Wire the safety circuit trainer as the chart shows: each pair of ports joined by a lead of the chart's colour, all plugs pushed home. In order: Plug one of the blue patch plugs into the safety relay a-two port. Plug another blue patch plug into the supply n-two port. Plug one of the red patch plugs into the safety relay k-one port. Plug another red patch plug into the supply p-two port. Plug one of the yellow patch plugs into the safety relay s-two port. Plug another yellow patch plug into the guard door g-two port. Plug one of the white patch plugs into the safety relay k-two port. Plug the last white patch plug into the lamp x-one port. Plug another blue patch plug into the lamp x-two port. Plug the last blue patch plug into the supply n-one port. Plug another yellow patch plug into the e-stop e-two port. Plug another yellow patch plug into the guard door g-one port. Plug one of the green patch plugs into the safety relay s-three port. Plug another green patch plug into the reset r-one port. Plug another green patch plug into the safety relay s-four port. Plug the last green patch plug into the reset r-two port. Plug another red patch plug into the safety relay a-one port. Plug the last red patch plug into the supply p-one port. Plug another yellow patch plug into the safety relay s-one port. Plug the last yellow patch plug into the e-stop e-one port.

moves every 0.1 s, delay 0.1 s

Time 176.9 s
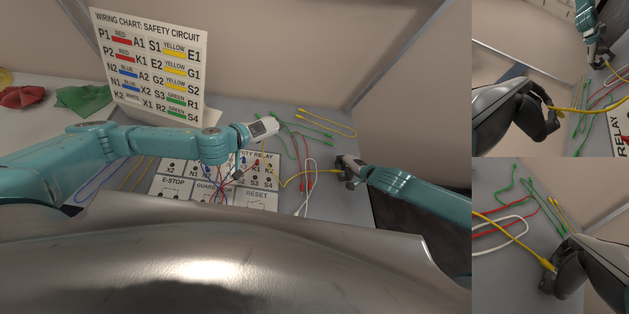C564 R603650309500600500505500600008t518530606i518564608m506543574e629560232 L524600324529580552416548473000t518464606i520447609m507455563e417578301

hold
Rt500502500i500497500 L500500499
Rt500505500i500495500 L498501497499501501500
L496501495498502502500
Ri501495500 L495501494497502502500
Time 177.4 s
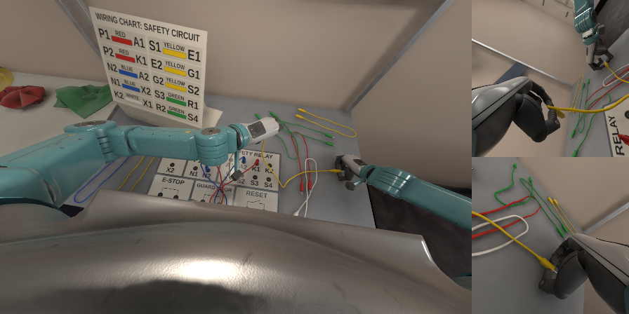C564 R603650309500600500505500600004t518533606i518561608m506543574e629560232 L523600323528581551415546474000t518464606i520447609m507455563e417578301

Ri501495500 L494501494497501502500t500495498i500506497
Rt500499499i500498499 L494502494496501503500
R500500500t501503497i501496497m500500497 L494502494496502503500
R498495501t501507496i501494496 L494503492496503503500
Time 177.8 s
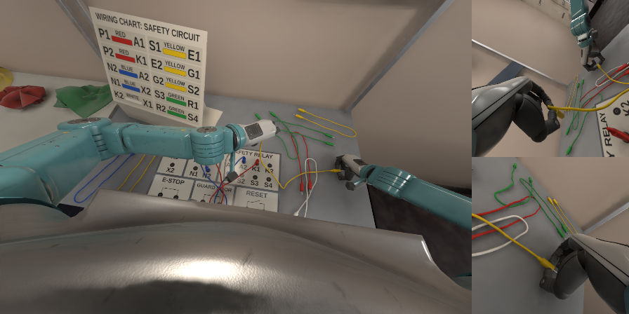C564 R603650309500600500505500600002t518533606i518558608m506543574e629560232 L521601320527584547413542473000t517464607i519447609m507455563e415576302

R496490502500501501500m500500497 L492503491496503504500
R493486503502503504500t500508497i501493497m500500497 L491504490495502504500
R491484504503505508500m500500497 L491504490495502504500
R487481505505507511500i501493497m500500497 L492504490495502504500
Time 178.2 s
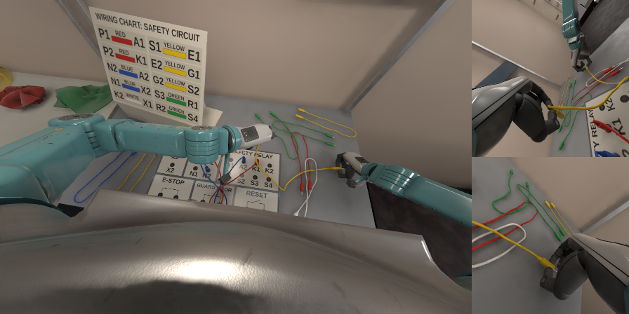C564 R601646310496600502508499600001t518535605i519557607m507543570e629558231 L518603316524588540410536474000t517464607i519447609m507455563e412574302

R484479507506509514500i501492497m500500497 L492504491495502504500i501506496
R482479507507509515500 L492505491494503504500t501494497
R481478508507509514500m500500497 L492506491494503504500
R481478508508509513500 L492506491495502505500
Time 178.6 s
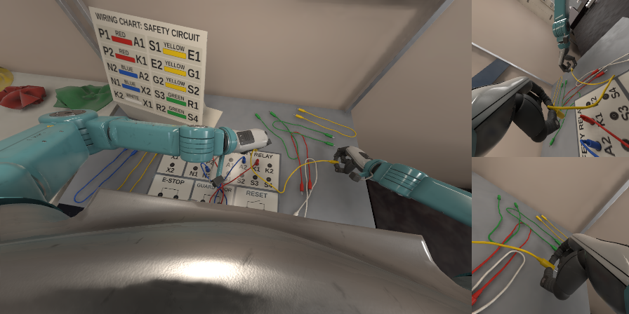C564 R593637314477597512521493597000t518535606i518557608m507544566e630556229 L514605312520593532407529475000t517464607i520447609m507455563e410571303

R481479508509509513500 L492506491495502505500
R481480507509508513500m500501498 L493507491495502504500
R481480508509507513500 L493508491495502504500
R481480508510507512500 L493508492495502504500
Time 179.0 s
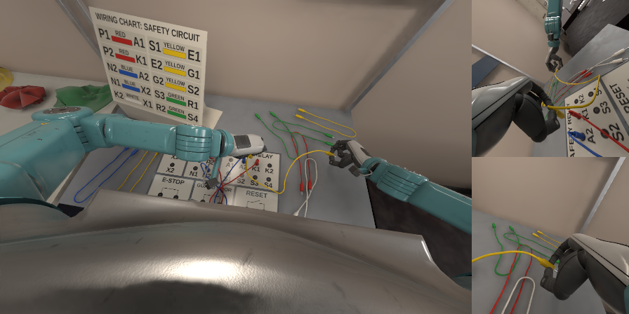C564 R585627317462588528536486592001t518535606i518557608m507544564e630558226 L510608308515596525405521476000t517464607i520447609m507455563e409570303

R481481508510507511500e494514493 L493509493495502504500
R481481508510507511500e492517494 L494510493495501505500
R481481508511507511500e489521492 L494510493495501505500
R481481508511507510500 L495509494495501504500
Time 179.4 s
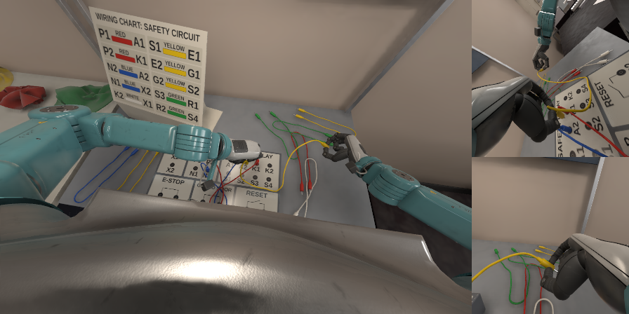C564 R576618322452576544548480586001t517535606i518557608m507545563e627563223 L507612304509598518404513477000t517464607i520447609m507455563e408569303

R481481508511507510500 L496509495495501503500
R480481508511506509500 L497509496496501503500
R480482508512505508500 L497509497497501503500
R481482508512505508500 L498509497497501503500
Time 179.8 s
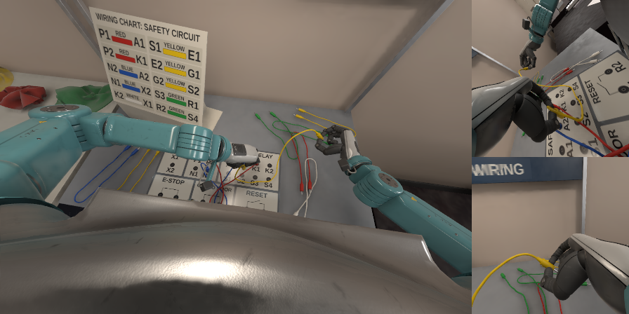C564 R568610326447560560559474577001t517535606i518557608m507545563e620575219 L506616302504599511403507478000t517464607i520447609m507455563e408569304

R481482508512506508500 L498508498497501503500e502497503
R481482508512505507500 L498507499e501497503
R481482508513505506500 L499505499499500501500e500500501
R481482508513505506500 L500505499
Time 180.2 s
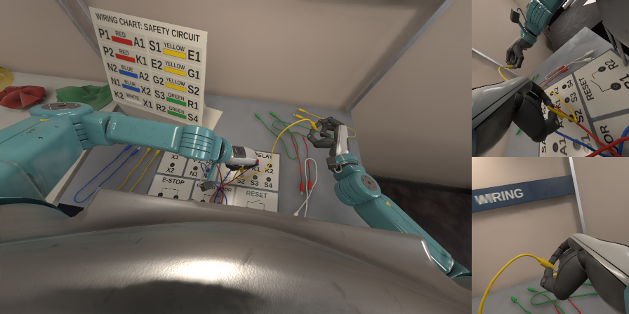C564 R560601330447542574567468567001t517535606i518557608m507545563e608588217 L505619301501600508402503479000t517464607i520447609m507455563e409568304

R482483508512504506500e464523499 L500504499
R486487506509503504500e472516501 L500504500
R490491504506502502500e480511501 L500504500
R495496502504501502500e488506500 L500503500
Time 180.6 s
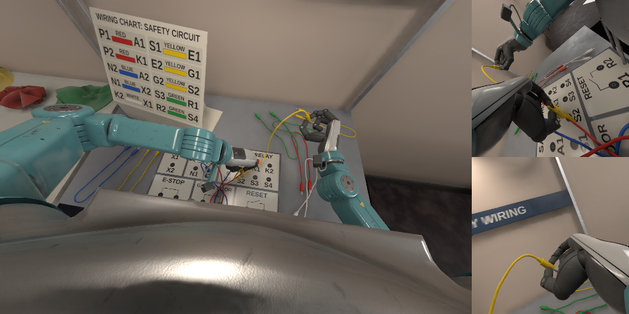C564 R553594333449527582573463557001t517535606i518557608m507545563e594598216 L505621301501600508402502479000t517464607i520447609m507455563e409569304

R498498501e495502500
L500501500
hold
hold
